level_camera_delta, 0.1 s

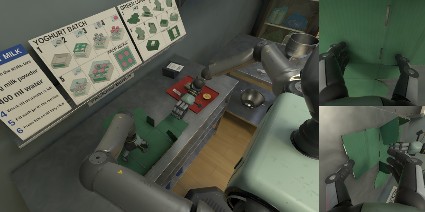R 90 821 629, -52 63 -58, -41 -78 -47, 79, tips 0 -53 145, 23 44 147, 0 44 147, -23 44 147. L -165 868 419, 1 100 0, -68 0 -73, 118, tips 0 69 145, 23 -67 146, 0 -67 146, -23 -68 146. Base. Camera 886, -3 76 65, 100 4 0

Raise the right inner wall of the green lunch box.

R492481494499500501483t500511500i500497500m500497500r500497500 L501516497501501500496t500496501i500500500m500500501r500501500 B500500500
